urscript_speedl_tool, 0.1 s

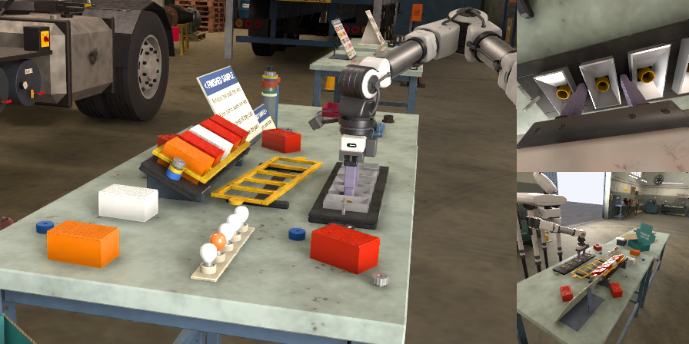R 208 396 1398, 0 100 0, 23 0 97, 61. Base. Camera 427, 1 25 97, 100 -4 0

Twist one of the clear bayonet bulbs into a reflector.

speedl(in_tool([0.012, -0.026, -0.080, 0.00, -0.01, -0.08]), a=5)
rq_move(153)
set_base([0.000, 0.000, 0.00])
